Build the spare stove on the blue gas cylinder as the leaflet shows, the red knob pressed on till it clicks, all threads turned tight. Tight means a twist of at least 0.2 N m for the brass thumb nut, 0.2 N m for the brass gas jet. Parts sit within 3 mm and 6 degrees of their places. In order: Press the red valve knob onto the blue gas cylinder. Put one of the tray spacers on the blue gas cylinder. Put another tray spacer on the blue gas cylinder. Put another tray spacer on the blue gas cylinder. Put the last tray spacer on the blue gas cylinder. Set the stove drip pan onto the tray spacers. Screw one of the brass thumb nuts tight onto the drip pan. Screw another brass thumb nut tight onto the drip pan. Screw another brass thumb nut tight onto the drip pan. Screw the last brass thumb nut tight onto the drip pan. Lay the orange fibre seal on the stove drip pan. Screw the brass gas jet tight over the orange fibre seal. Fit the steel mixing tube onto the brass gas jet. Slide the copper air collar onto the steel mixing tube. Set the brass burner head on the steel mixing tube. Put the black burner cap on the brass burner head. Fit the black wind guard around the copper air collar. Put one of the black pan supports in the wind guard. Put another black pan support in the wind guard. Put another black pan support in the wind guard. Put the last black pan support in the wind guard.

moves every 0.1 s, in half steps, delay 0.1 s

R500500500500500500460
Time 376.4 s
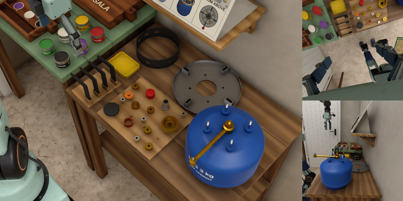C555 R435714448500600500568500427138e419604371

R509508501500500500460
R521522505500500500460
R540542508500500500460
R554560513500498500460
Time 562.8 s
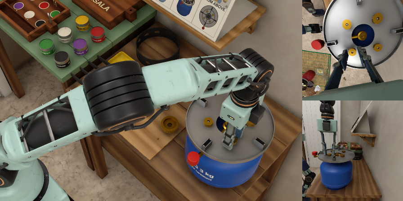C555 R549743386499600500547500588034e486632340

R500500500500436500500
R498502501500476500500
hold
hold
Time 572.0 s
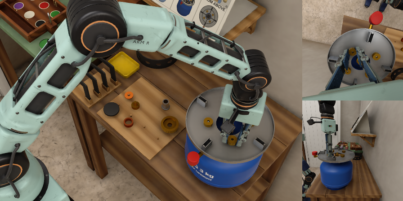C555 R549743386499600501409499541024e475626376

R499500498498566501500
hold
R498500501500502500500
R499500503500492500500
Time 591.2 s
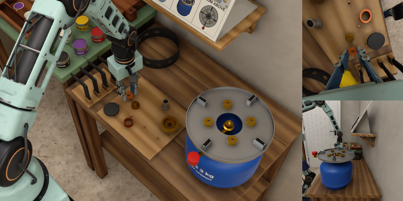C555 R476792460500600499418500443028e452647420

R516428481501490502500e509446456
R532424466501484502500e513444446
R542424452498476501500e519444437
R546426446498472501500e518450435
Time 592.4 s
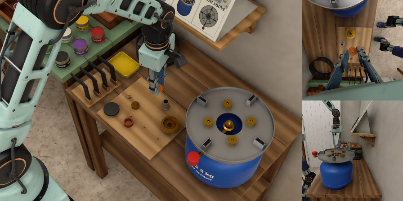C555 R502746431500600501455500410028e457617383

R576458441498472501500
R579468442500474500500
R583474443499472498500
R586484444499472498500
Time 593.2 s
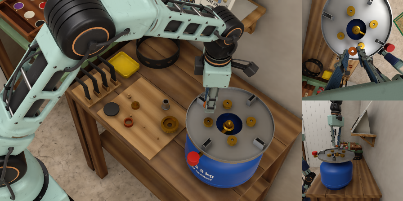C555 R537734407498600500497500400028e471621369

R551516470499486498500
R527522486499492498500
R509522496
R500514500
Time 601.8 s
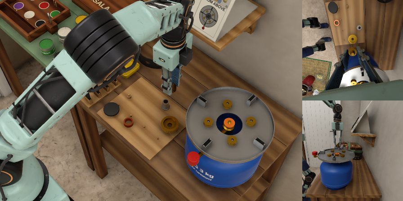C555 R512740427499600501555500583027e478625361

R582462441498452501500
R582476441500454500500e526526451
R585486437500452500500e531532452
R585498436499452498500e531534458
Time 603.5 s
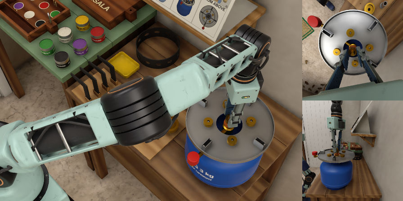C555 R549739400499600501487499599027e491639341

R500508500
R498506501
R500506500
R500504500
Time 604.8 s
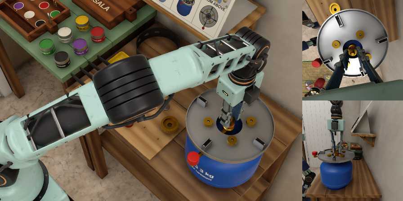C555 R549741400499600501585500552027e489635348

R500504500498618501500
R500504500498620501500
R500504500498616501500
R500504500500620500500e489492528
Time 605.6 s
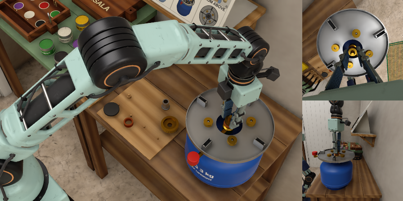C555 R549741400500600500533501406027e482629361

R502502499500618500500
R502502499500616500500
R502502499500618500500e490500525
R502502499500616500500
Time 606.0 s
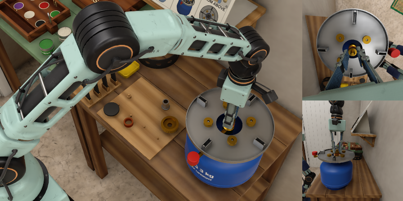C555 R549741400499600500439500421027e479628370

R502502499500618500500
R500502500500618500500
R500502500498616501500
R500502500498618501500
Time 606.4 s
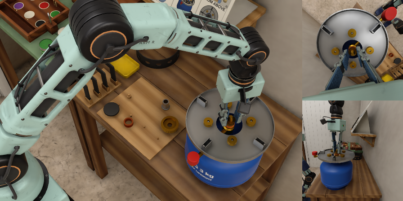C555 R549741400499600501400499498027e476628376

R500502500498618501500
R500502500500618500500
R500504500498610501510e493504526
R500502500498570501500
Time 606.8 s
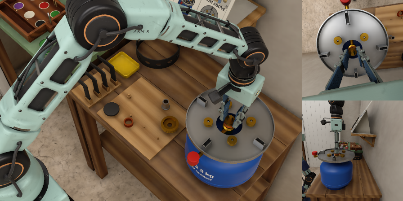C555 R549741400500600501427499569027e474628382

hold
R500500500
R500500500500492500500
R500500500500452500500
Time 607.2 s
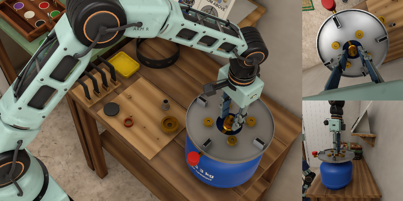C555 R549742400499600500442500581037e474629384

R500500500500410500500
R500500500500392500500
R502500499502388499500
R500500500502384499500
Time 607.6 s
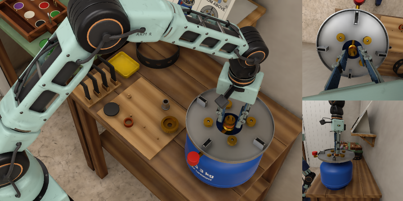C555 R549742400499600500402499519037e476628378

R500500500500386500500
R500500500500386500500e513500467
R500500500500386500500
R499500498500390500500
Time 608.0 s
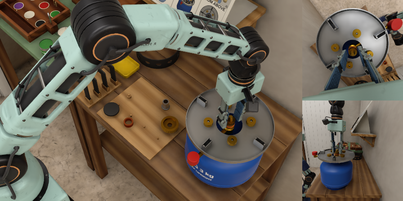C555 R549742400499600500416499446037e477627373

R501500502500386500500
R501500502500388500500
R500500500500388500500e514506465
R499500498501386502500
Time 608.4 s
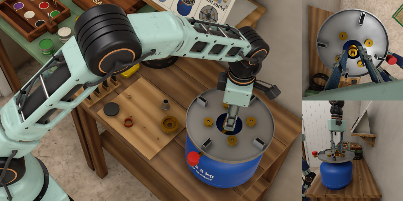C555 R549742400500600500486500401037e480628367

R499500498501390502500
R500500500500386500500
R500502500500386500500
R500502500500388500500
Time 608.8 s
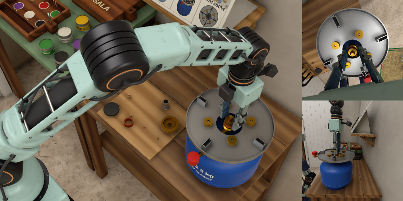C555 R549742400499600500565501424037e483629360

R500500500500386500500
R500500500500388500500e515514466
R500500500500386500500
R500500500500386500500
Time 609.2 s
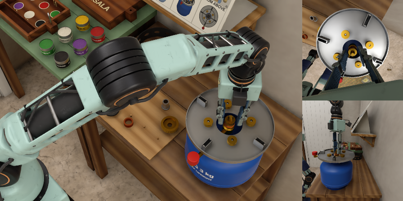C555 R549742400499600500599501511037e487633352

R500500500500388500500
R500500500500388500500
R500502500500386500500e518522468
R500500500500386500500
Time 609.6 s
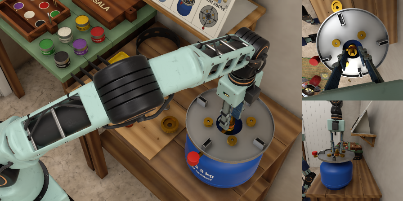C555 R549742400499600500557500582037e489636346

R500500500500394500463
R500500500500436500500
hold
hold
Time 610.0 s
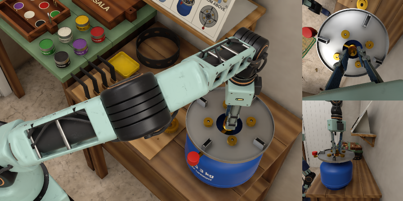C555 R549741400500600500510500600027e491639342

R500502500500500500500
hold
R500502500500508500500
R500502500501550502500
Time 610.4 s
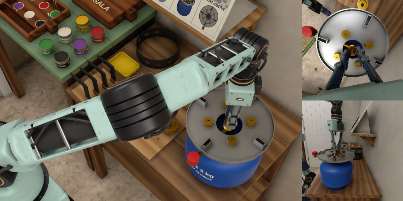C555 R549742400500600501512500599026e491639343

R500502500501594502500
R500502500500616500500
R500502500497616499500e487482527
R500502500498618501500
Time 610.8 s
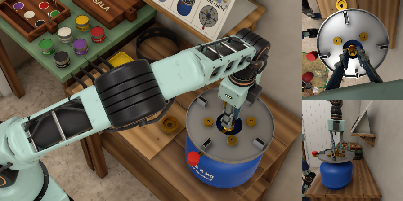C555 R549742400499600501572500570026e489636346

R500502500500616500500
R500502500500620500500
R500502500498618501500
R500502500498616501500
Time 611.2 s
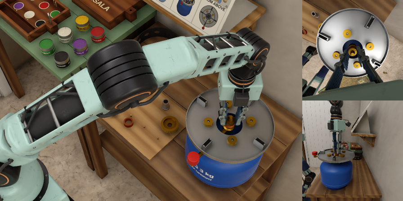C555 R549742400499600501599501488026e486632353

R500502500500618500500
R500502500500618500500
R502502499500618500500e489494528
R502502499500618500500
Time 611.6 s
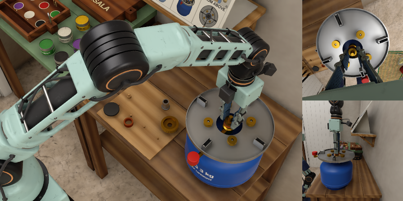C555 R549742400499600501543501410026e482629361

R502502499500616500500
R502500499498618501500
R502500499498616501500
R502500499500618500500
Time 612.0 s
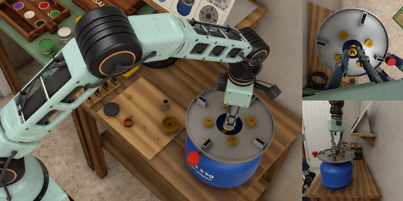C555 R549742400499600500468500405026e480628367

R502500499499616498500e490498525
R502500499497616499500
R502500499498620501500
R502500499500620500500
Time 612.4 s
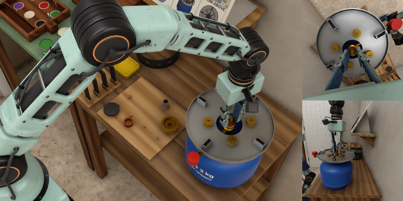C555 R549742400499600500406499465026e478628373

R502500499500618500500
R500500500498618501500
R500500500498608501500
R500500500498568501500
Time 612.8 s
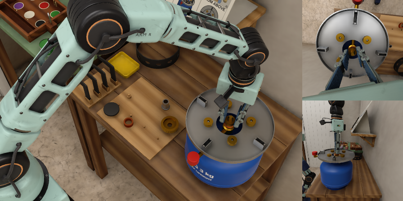C555 R549742400499600500414499551026e475628380

hold
R500500500500504500500
hold
R500500500500500500511
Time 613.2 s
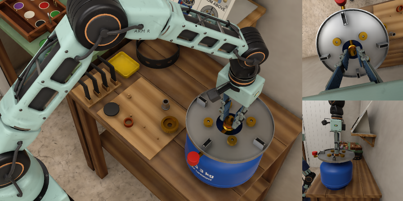C555 R549742400499600500426499567026e474629382

hold
hold
hold
R499500498500492500500
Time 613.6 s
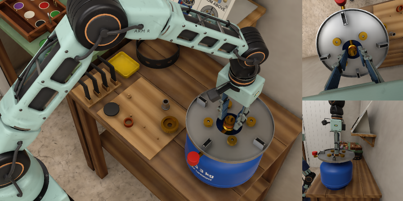C555 R549742400499600500426499567037e474629382

R499500498500450500500
R500500500500406500500e510494470
R501500502500386500500
R500500500500382500500
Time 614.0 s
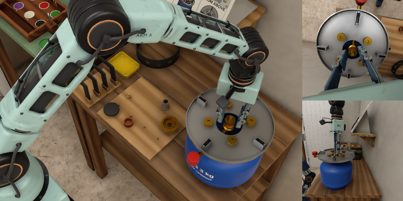C555 R549742400499600500403499525037e475628379

R500502500500384500500
R500500500502382499500
R500500500502382499500
R500500500500384500500e514502465
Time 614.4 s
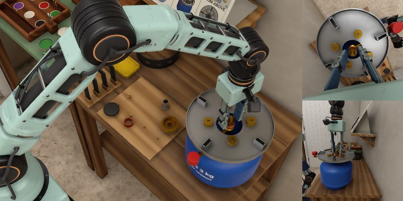C555 R549742400500600500419500441037e478628373

R500500500500380500500
R502500499500384500500
R500500500500384500500
R500500500500382500500
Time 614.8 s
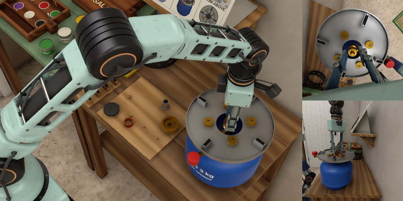C555 R549742400500600500496500400037e480628366

R500500500500384500500
R500500500500382500500
R500500500498382501500e517514466
R500500500498384501500
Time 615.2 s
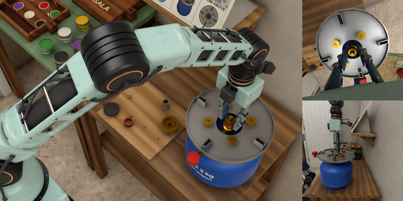C555 R549742400500600500575501434037e483629360

R500502500501382502500
R500500500501384502500
R500502500500382500500
R500500500500380500500
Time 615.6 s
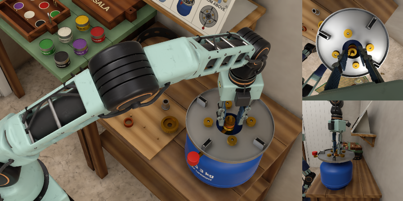C555 R549742400499600500599501516037e486633353

R498500501500382500500e517518466
R500500500500384500500
R500502500500384500500
R500500500500390500463
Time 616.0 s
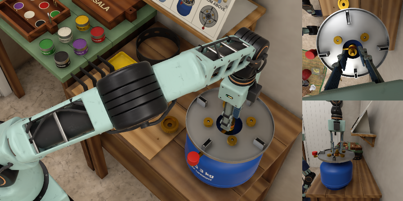C555 R549742400499600500540500592037e491637345

R500500500500430500500
hold
hold
R500500500501500502500
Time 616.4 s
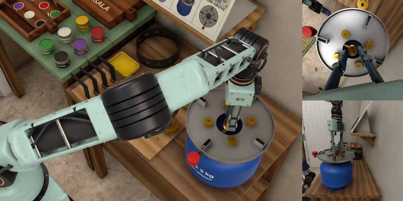C555 R549742400500600500510500600033e491639343

hold
hold
hold
R500500500500508500500
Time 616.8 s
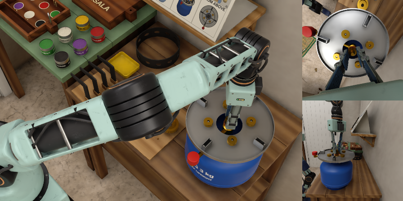C555 R549742400499600500510500600026e492639343

R500500500500550500500
R500500500500594500500
R500500500499616498500e485480523
R500500500499616498500
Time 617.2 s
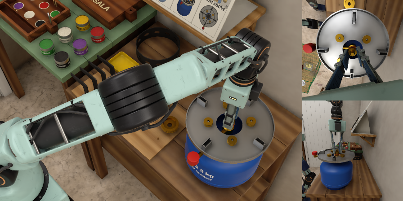C555 R549742400499600501554500584026e490637345

R500500500500618500500
R500500500500618500500
R500500500500616500500
R500500500500618500500
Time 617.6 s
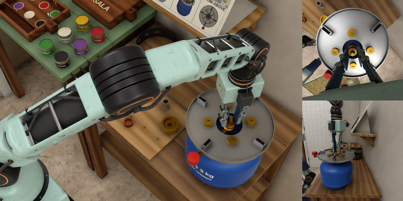C555 R549742400499600501600501500026e486632353

R501500502498620501500
R501500502498620501500
R500500500500618500500e488492526
R502500499500616500500
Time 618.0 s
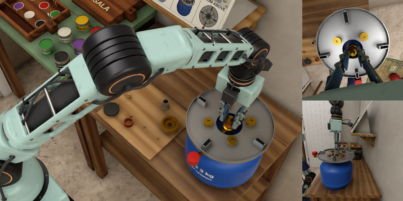C555 R549742400499600500571501429026e484630359

R502500499500618500500
R502500499500618500500
R502500499499618498500
R502500499499616498500
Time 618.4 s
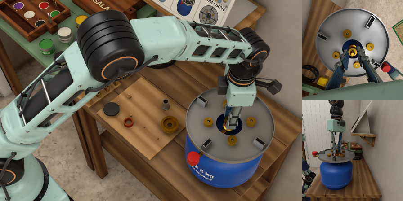C555 R549742400499600501490501401026e481628365

R502500499500618500500
R502500499498616501500e491498527
R502500499498618501500
R502500499498618501500
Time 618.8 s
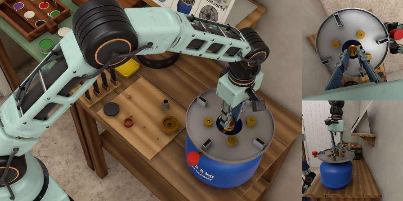C555 R549742400499600501416499446026e478628371

R501500497497616499500
R501500497497616499500
R501500497500616500500
R499500498500608500511
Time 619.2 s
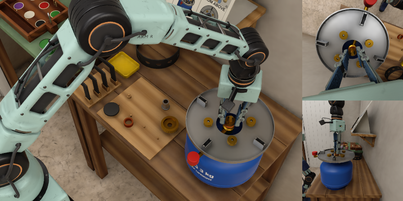C555 R549742400499600501405499531026e476628378

R499500498498568501500
R500500500498524501500
hold
R500500500500490500500
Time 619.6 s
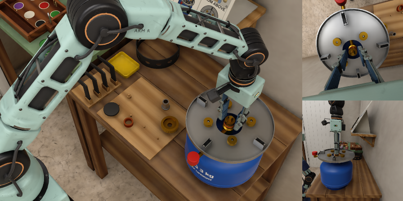C555 R549742400499600500426499567037e474629383

R500500500500448500500e507498480
R499500498500406500500
R500500500500388500500
R498500501500382500500
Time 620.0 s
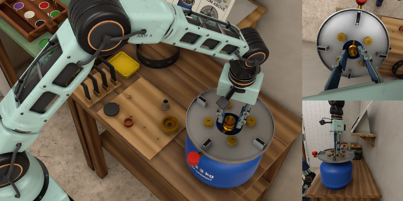C555 R549742400499600500403499526037e475628379

R500500500500382500500
R500500500500382500500
R500500500500384500500e514500465
R500500500500382500500
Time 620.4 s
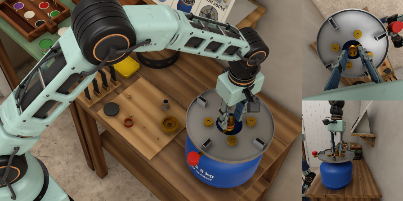C555 R549742400500600500427499432037e478628371

R500500500501384502500
R499502503501380502500
R500502500500384500500
R499500498500384500500
